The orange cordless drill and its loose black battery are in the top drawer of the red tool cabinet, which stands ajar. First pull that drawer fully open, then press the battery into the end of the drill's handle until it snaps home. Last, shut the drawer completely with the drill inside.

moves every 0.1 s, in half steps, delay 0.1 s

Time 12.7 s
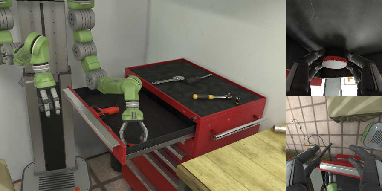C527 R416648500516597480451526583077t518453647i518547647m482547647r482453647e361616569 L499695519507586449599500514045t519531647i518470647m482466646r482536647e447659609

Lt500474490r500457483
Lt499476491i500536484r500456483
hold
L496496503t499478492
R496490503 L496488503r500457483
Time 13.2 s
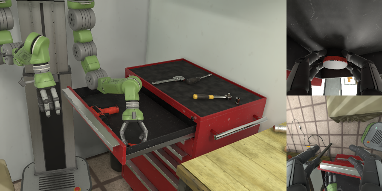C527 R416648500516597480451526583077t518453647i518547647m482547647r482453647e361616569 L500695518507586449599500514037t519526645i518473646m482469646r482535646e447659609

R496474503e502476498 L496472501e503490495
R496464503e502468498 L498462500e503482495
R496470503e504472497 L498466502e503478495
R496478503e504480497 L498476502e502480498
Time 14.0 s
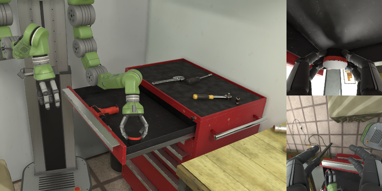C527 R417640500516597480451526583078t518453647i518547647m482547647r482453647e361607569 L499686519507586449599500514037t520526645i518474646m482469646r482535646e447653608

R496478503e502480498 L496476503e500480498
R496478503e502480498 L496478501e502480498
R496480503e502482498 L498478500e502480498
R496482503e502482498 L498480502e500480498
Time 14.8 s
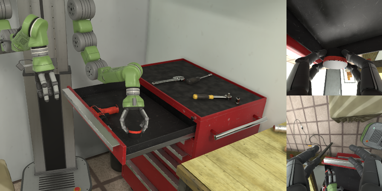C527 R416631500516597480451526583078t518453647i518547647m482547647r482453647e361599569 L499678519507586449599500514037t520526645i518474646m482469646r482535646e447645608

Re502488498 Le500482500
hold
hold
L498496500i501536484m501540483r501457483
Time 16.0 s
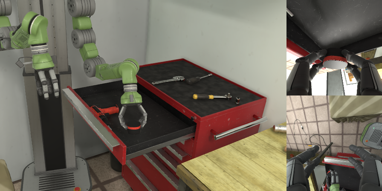C527 R416629499516597480450526583078t518453647i518547647m482547647r482453647e361597569 L498677526514589456599489507037t520526645i518474646m482469646r482535646e444643612

L472500598540526463500i501535484m501540482r501458483
L474500598545526464500i501535484m501540482r501458483
R498500502 L476500597547526466500i501535484m501540482r501458483
L476502597548526470500i502535484m502540482r502458483
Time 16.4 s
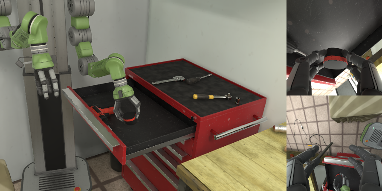C527 R416629500516597480451526583078t518453647i518547647m482547647r482453647e361597569 L493677546532592477591464482036t520526645i518474646m482469646r482535646e434645622

L474502598550526473500i502535484m502540482r502458483
L474502598553526475500i502535484m502540482r502458483
L474502598555524477500i502535484m502540482r502458483
L474502600556522481500t498479493i502535484m502540482r502458483
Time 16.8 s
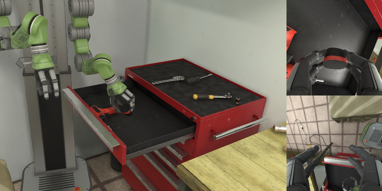C527 R416630500516597480450526583078t518453647i518547647m482547647r482453647e361597569 L489677567549587501577458452036t520526645i518474646m482469646r482535646e426645633

L476504599558520484500i502535484m502540482r502458483
L476504599559520486500i502535484m502540482r502458483
L476504597559518490500i502535484m502540482r502458483
L479512591556514493500i502535484m502540482r502458483
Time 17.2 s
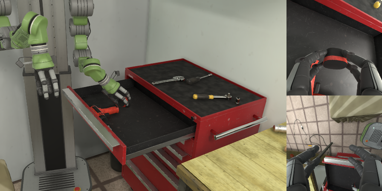C527 R416629500516597480451526583078t518453647i518547647m482547647r482453647e361597569 L484678588561575525562474426036t519526645i518474646m482469646r482535646e422642644

L482528576548510494500i502535484m502540482r502458483
L486540551534506496500i502535484m502540482r502458483
L492546524i502535484m502540482r502458483
L497538507504502499500i502535484m502540482r502458483
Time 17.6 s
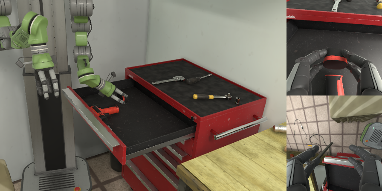C527 R416629500516597480451526583078t518453647i518547647m482547647r482453647e361597569 L481683604566561543555499417036t519526645i518474646m482469646r482535646e421641652

Li502535484m502540482r502458483
Li502535485m502540483r502458483
Li502535485m502540483r502458483
Li502535485m502540483r502458483
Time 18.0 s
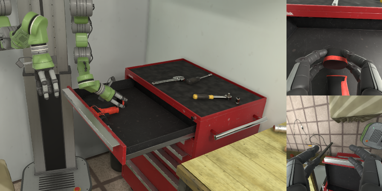C527 R416630500516597480451526583078t518453647i518547647m482547647r482453647e361597569 L481688605567560543554500416036t519526646i518474646m482469646r482535646e421642652

L498504500497500496500i502535484m502540482r502458483
L500516498495500493500i502535484m502540482r502458483
L499524496494500489500i502535484m502540482r502457483
L497524496494500489500i502535484m502540482r502457482
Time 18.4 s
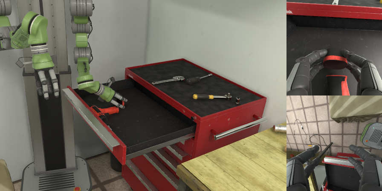C527 R416629500516597480451526583078t518453647i518547647m482547647r482453647e361597569 L481689604568559542554497416036t519526646i518474646m482469646r482535646e421643652

L498518498494500491500i502535484m502540482r502457482
Li502535484m502540482r502458483
Li502535484m502540482r502458483
Li502535484m502540482r502458483
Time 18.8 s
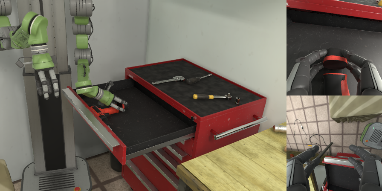C527 R416630500516597480451526583078t518453647i518547647m482547647r482453647e361597569 L481694604572556541554491416036t519526646i518474646m482469646r482535646e421644653

Li502535484m502540482r502458483
L498498500i502535484m502540482r502458483
Li502535485m502540482r502457483e499512496
Li502535485m502540482r502457483
Lt499486496i502524492m502528491r502471492e502516498
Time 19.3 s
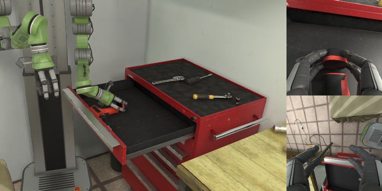C527 R416629500516597480451526583078t518453647i518547647m482547647r482453647e361597569 L481693604572556541554491416036t519526646i518474646m482469646r482535646e421644653

L498500502t500497499i500506499m500507499r500493499
Lt500501500i500499500m500499500r500501500
Lt500501500i500498500m500499500r500501500
R501500508 Lt500502500i500498500m500499500r500501500
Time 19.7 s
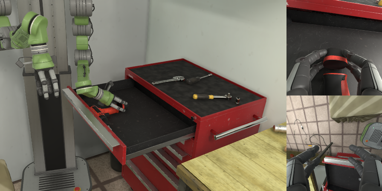C527 R416629500516597480451526583078t518453647i518547647m482547647r482453647e361597569 L481694604572556541554491416038t519528646i518473646m482468646r482537646e421646653

R512506526504500499500 Lt500502500i500498500m500499500r500502500
R525512551510498500500 Lt500509500i500490500m500494500r500506500
R538516573514496500500 Lt499516500i500484500m500487500r500513500
R545520586518498499500 L500500502498500502500t499517501i500483500m500484500r500515500
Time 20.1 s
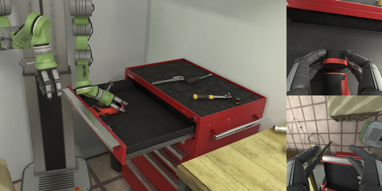C527 R419631505516597483450523583078t518453647i518547647m482547647r482453647e362598571 L481694604572556541554491416045t519531646i518470646m482465646r482540646e421646653

R548524591518498499500 L501498504494500513500t499511501m500490500r500509500
R548526591518496497500 L503496506488500524500m500497500r500501500
R545532590516496497500e508508513 L505494507482500535500t500501500r500496500e476500512
R496498503500500500500e500500500 L498498500500500500500e500500498
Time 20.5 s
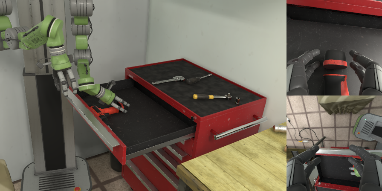C527 R430636524517598495448513585078t518453647i518547647m482547647r482453647e365600576 L482694604566564538555492417077t518547647i518454647m482452646r482552647e420645654

Lr500497500
hold
R495502497
R498498500
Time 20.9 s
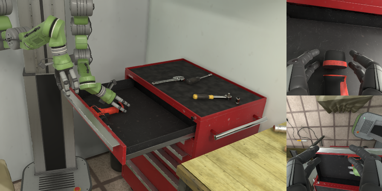C527 R430636524517598495448513585078t518453647i518547647m482547647r482453647e365600576 L482694604566565538555493417078t518547647i518453646m482453646r482548647e420645654

hold
R505504515 L499496504501500506500
R513516532502500500500 L501492504502500514500
R525528551504500499500 L502488502502500524500
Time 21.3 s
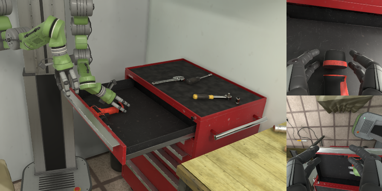C527 R430636525517598495448513585078t518453647i518547647m482547647r482453647e365600577 L482694604565565538555494417078t518547647i518453646m482453646r482548647e419645654

R533538565506498499500 L503486504501500530500
R539542577506498499500 L505486503500498535500
R542544582508500499500 L505486505498496535500
R542544582508500499500 L505486505493496534500
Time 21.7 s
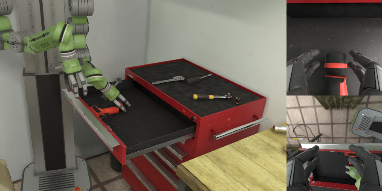C527 R437644537518598499448510585078t518453647i518547647m482547647r482453647e367606582 L482692604550577539555506417078t518547647i518453646m482453646r482548647e418644650

R542544580506498499500 L505488505491496534500
R542544580506498497500 L507492503491496534500
R540546583508498497500 L507494503489496532500
R540546581508498499500 L505494505485494531500
